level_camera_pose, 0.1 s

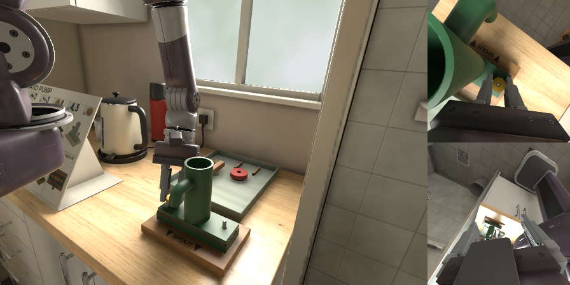R -213 52 -55, 25 90 36, -96 28 -3, 94. L -78 301 439, -6 94 -34, -99 -1 13, 27. Base. Camera 375, 2 35 94, 100 -6 0
R447513236525590536404528497094 L481575360494594466401499513027 B500500500

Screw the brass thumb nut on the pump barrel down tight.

R447513237525590535404528497094 L482575361499594466400500503043
